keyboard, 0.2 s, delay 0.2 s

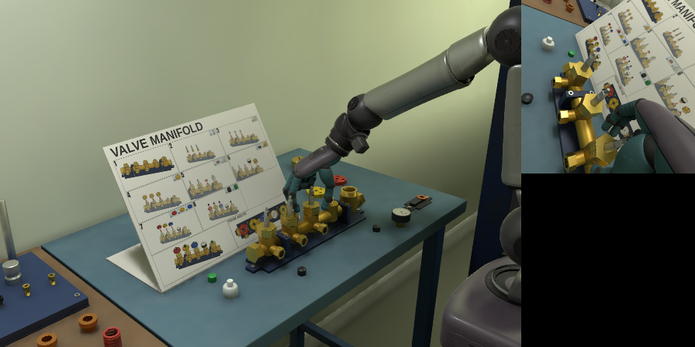R 105 546 1127, 1 100 0, -100 1 -3, 46, tips 15 16 124, 24 78 125, 7 78 126, -10 40 66, -22 39 60. Base. Camera 632, 0 38 92, 100 1 0

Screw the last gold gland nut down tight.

> q23
